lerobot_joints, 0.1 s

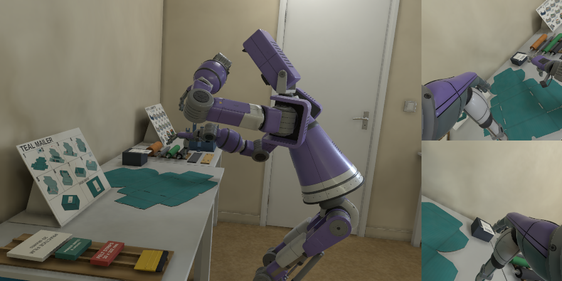R joints 63 24 -34 99 -6 -64 46, 670 -161 904, 49 -6 -87, 86 -10 50, 96, tips 15 -12 123, 21 106 124, 4 106 125, -13 107 122. L joints 124 36 -55 121 74 -115 73, 454 99 1156, 0 0 -100, -100 0 0, 96, tips 15 12 123, 21 -106 124, 4 -106 125, -13 -107 122. Torso joints 395. Base. Camera -157 1511 1314, 35 -92 -19, -93 -37 6
{"right_j1.pos": 62.7, "right_j2.pos": 24.3, "right_j3.pos": -33.5, "right_j4.pos": 99.4, "right_j5.pos": -6.4, "right_j6.pos": -63.6, "right_j7.pos": 46.3, "right_grip.pos": 100, "right_thumb_x.pos": 15.0, "right_thumb_y.pos": -12.1, "right_thumb_z.pos": 123.0, "right_index_x.pos": 21.1, "right_index_y.pos": 105.7, "right_index_z.pos": 124.2, "right_middle_x.pos": 4.0, "right_middle_y.pos": 106.4, "right_middle_z.pos": 125.3, "right_ring_x.pos": -12.5, "right_ring_y.pos": 106.7, "right_ring_z.pos": 121.6, "left_j1.pos": 124.1, "left_j2.pos": 36.5, "left_j3.pos": -54.6, "left_j4.pos": 120.8, "left_j5.pos": 74.4, "left_j6.pos": -114.7, "left_j7.pos": 73.0, "left_grip.pos": 100, "left_thumb_x.pos": 15.1, "left_thumb_y.pos": 12.0, "left_thumb_z.pos": 123.1, "left_index_x.pos": 21.1, "left_index_y.pos": -105.7, "left_index_z.pos": 124.2, "left_middle_x.pos": 4.0, "left_middle_y.pos": -106.2, "left_middle_z.pos": 125.3, "left_ring_x.pos": -12.5, "left_ring_y.pos": -106.9, "left_ring_z.pos": 121.5, "t1.pos": 395.2, "forward.pos": 0.0, "left.pos": 0.0, "turn_left.pos": 0.0}

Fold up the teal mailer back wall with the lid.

{"right_j1.pos": 62.5, "right_j2.pos": 24.1, "right_j3.pos": -33.6, "right_j4.pos": 99.0, "right_j5.pos": -6.7, "right_j6.pos": -63.1, "right_j7.pos": 46.5, "right_grip.pos": 100, "right_thumb_x.pos": 15.0, "right_thumb_y.pos": -9.1, "right_thumb_z.pos": 124.0, "right_index_x.pos": 21.1, "right_index_y.pos": 102.7, "right_index_z.pos": 125.2, "right_middle_x.pos": 4.0, "right_middle_y.pos": 103.3, "right_middle_z.pos": 125.3, "right_ring_x.pos": -12.5, "right_ring_y.pos": 103.7, "right_ring_z.pos": 121.6, "left_j1.pos": 123.0, "left_j2.pos": 39.8, "left_j3.pos": -57.1, "left_j4.pos": 120.5, "left_j5.pos": 73.2, "left_j6.pos": -110.5, "left_j7.pos": 70.0, "left_grip.pos": 100, "left_thumb_x.pos": 15.1, "left_thumb_y.pos": 9.0, "left_thumb_z.pos": 124.1, "left_index_x.pos": 21.1, "left_index_y.pos": -102.7, "left_index_z.pos": 125.2, "left_middle_x.pos": 4.0, "left_middle_y.pos": -103.2, "left_middle_z.pos": 125.3, "left_ring_x.pos": -12.5, "left_ring_y.pos": -103.9, "left_ring_z.pos": 121.6, "t1.pos": 394.8, "forward.pos": 0.0, "left.pos": -0.2, "turn_left.pos": 0.0}
